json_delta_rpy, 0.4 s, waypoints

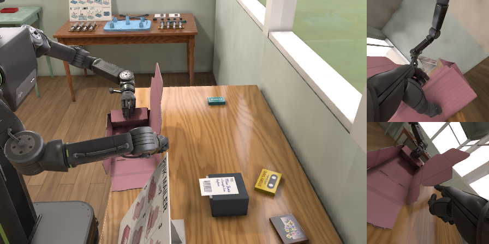R 604 -246 900, 17 17 -97, 16 97 19, 0, tips 22 70 73, 22 120 83, 4 34 54, -9 32 49, -20 31 46. L 453 121 842, 6 -57 -82, -9 82 -57, 62, tips 12 -2 104, 18 -76 105, 4 -76 105, -11 -77 102, -23 -77 91. Base. Camera 664 -1099 1567, 3 85 -53, 100 -4 -1

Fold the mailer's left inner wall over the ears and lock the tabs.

{"right": {"position": {"x": 7.7, "y": 29.3, "z": 3.2}, "rotation": {"roll": -0.1, "pitch": -0.7, "yaw": -0.2}, "thumb": {"thumb_x": 0.0, "thumb_y": 0.1, "thumb_z": -0.2}, "index": {"index_x": 0.4, "index_y": 1.0, "index_z": -1.8}, "middle": {"middle_x": 0.0, "middle_y": 0.5, "middle_z": 0.3}, "ring": {"ring_x": 0.0, "ring_y": 0.1, "ring_z": 0.0}, "little": {"little_x": 0.0, "little_y": -0.1, "little_z": 0.4}}, "left": {"position": {"x": 0.0, "y": 0.8, "z": -0.5}, "rotation": {"roll": -0.1, "pitch": 0.0, "yaw": 0.0}, "grip": 0.75, "thumb": {"thumb_x": -0.3, "thumb_y": -0.3, "thumb_z": 0.0}, "index": {"index_x": 0.0, "index_y": 0.3, "index_z": 0.9}, "middle": {"middle_x": -1.0, "middle_y": 1.0, "middle_z": 0.0}, "ring": {"ring_x": 0.6, "ring_y": 0.4, "ring_z": 0.0}, "little": {"little_x": -0.2, "little_y": -1.1, "little_z": -0.8}}}
